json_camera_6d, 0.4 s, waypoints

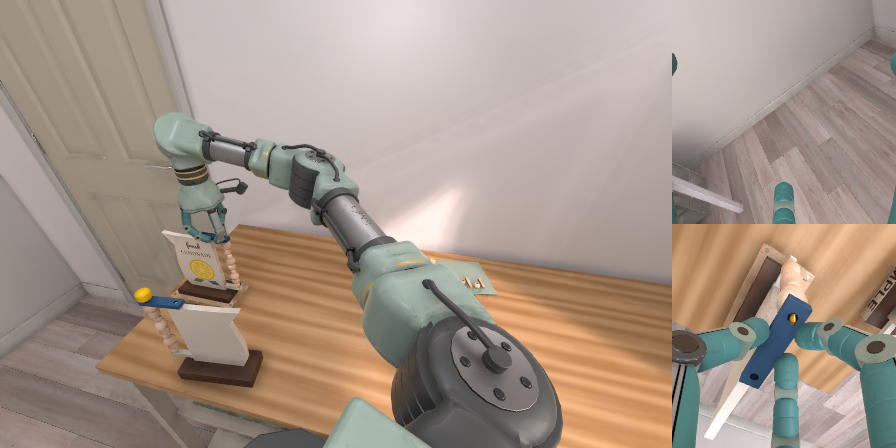R -298 29 626, 2 82 57, -21 56 -80, 19, tips 0 -20 147, 13 10 145, -13 10 145. L -566 275 -173, -83 -7 56, 51 -50 70, 142, tips 0 82 147, 71 -41 147, -71 -41 147. Base. Head -56 33. Camera 1372, 0 -84 -54
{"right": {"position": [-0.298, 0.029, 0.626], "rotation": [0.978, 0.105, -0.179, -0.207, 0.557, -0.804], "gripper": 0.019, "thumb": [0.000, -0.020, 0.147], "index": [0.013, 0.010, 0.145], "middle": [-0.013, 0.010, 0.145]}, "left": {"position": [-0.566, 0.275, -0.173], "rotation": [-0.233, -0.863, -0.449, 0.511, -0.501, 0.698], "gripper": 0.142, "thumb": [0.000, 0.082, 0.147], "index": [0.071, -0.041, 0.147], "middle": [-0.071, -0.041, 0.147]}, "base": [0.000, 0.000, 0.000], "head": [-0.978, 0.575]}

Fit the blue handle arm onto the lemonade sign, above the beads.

{"right": {"position": [-0.297, 0.031, 0.627], "rotation": [0.978, 0.105, -0.179, -0.207, 0.557, -0.804], "gripper": 0.004, "thumb": [0.000, -0.015, 0.145], "index": [0.012, 0.006, 0.144], "middle": [-0.013, 0.006, 0.144]}, "left": {"position": [-0.566, 0.275, -0.173], "rotation": [-0.232, -0.863, -0.448, 0.511, -0.500, 0.699], "gripper": 0.142, "thumb": [0.000, 0.082, 0.147], "index": [0.071, -0.041, 0.147], "middle": [-0.071, -0.041, 0.147]}, "base": [0.000, 0.000, 0.000], "head": [-0.978, 0.575]}
